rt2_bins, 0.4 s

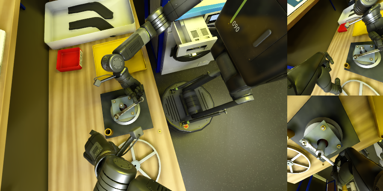R 430 60 110, -32 89 -32, -10 -36 -93, 0, tips 19 39 106, 19 52 107, 7 45 63, -10 43 56, -22 42 50. L 565 199 213, 0 0 -100, -70 71 0, 32, tips 15 -14 108, 16 -79 109, 6 -43 74, -10 -40 66, -22 -39 60. Base. Camera 412 222 710, -2 -31 -95, -97 23 -6

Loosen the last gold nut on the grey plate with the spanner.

0 128 127 128 127 127 131 255 128 128 128 128 128 128 128 128 128 128 128 128 128 128 128 128 128 128 128 128 128 170 128 128 128 128 128 128 128 128 128 128 128 128 128 128 128 128 128 128
